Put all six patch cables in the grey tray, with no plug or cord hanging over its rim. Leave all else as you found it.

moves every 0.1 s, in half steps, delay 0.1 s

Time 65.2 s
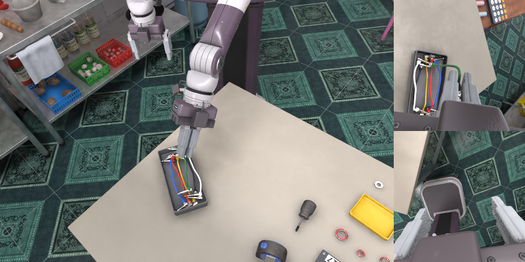C553 R452656446500600500401500516094e462541484 L477655350469576444415451481010e528593441

L506566494
L500574502498500500500
L486566534512500496500
L475552568522502494500
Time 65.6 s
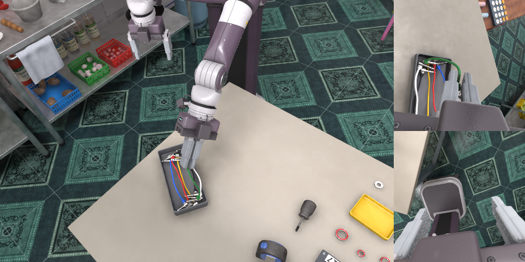C553 R452656446500600500401500516094e462541484 L477668348467573440416448484010e528603440

L469548586526502492500
L469554590526502494500
L473564576520502498500
L475572558512502502500
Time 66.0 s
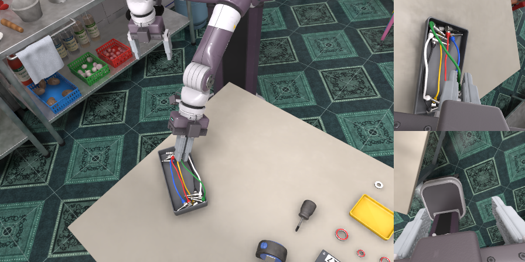C553 R452656446500600500401500516094e462541484 L471680364470583453413456476010e523603444

L482572542504502504500
L490564528500502506500
L494546518
L498526510500500502514
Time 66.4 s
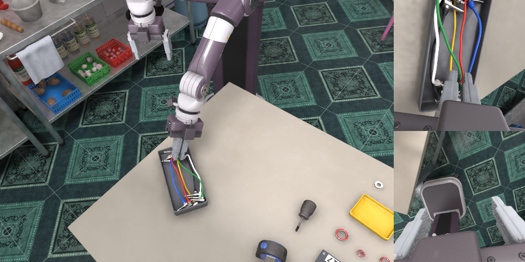C553 R452656446500600500401500516094e462541484 L466695373468585458414456475010e521612447

L502508504
hold
L502500502
hold
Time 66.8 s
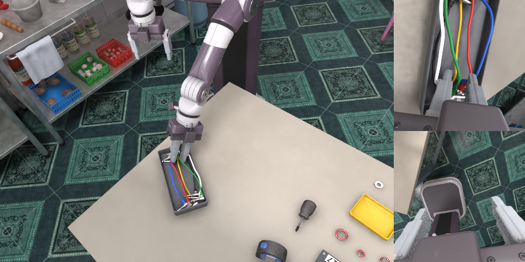C553 R452656446500600500401500516094e462541484 L466699374468585458414455475023e521616447

hold
L510482506
L518462512502500498507
L520436522508500494500
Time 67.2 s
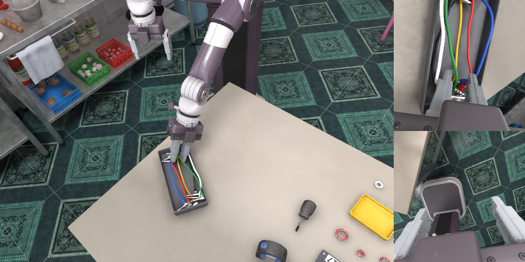C553 R452656446500600500401500516094e462541484 L466698375468585458414455475024e521614447

L518422534516500488528
L496420544520502486500
L474426552520502488527
L460432556518500490500
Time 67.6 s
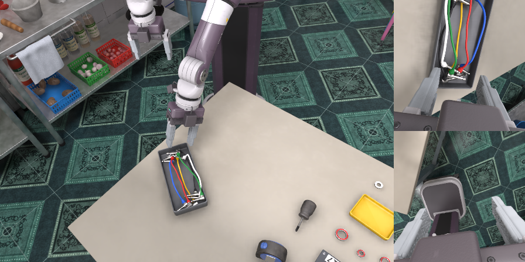C553 R452656446500600500401500516094e462541484 L468684381473590466411463472057e520595447

L456440554516500490510
L466454542514500490500
L480468530512500492500
L492482516
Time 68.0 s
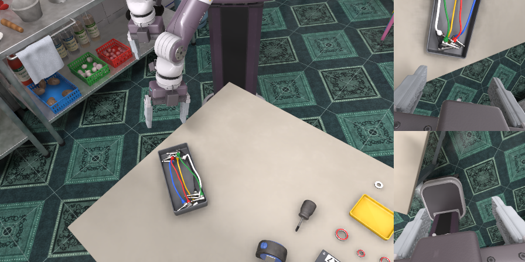C553 R452656446500600500401500516094e462541484 L460672391480595476409473468094e514588452

hold
hold
hold
L526496504502502498500
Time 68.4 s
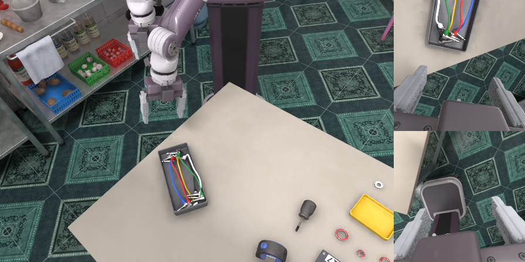C553 R452656446500600500401500516094e462541484 L459670393482596479409475468094e513589452

L554494506504504496500
L586492509504506496500
R504500498498500500497 L608492511506508494500
R510506482496496498500 L620490511506510492500
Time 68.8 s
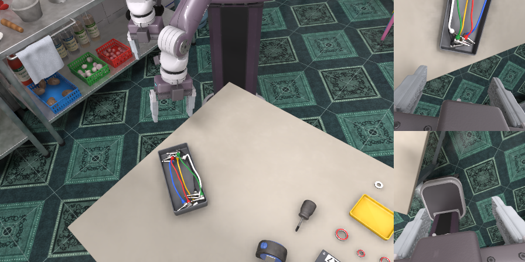C553 R452656446500600500401500516094e462541484 L469669394483597481407478470094e518581451

R516514460492492498492 L620492511508508490500
R523522434486488498500 L618492511508508490500
R529530416482486496494 L618492511508508492500
R535532408480484496500 L620492511508508492500
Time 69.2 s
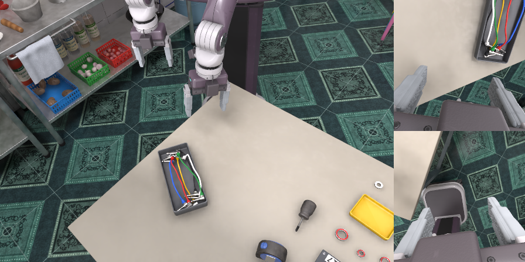C553 R455659437502600494401502511083e463545479 L494668395487598487404484475094e530569450

R535532406480482496493 L622492513508510490500
R533530406480482496500 L620492513506510490500
R533532406482484498493 L618492511506508492500
R533532406482484498500 L618492511508508492500
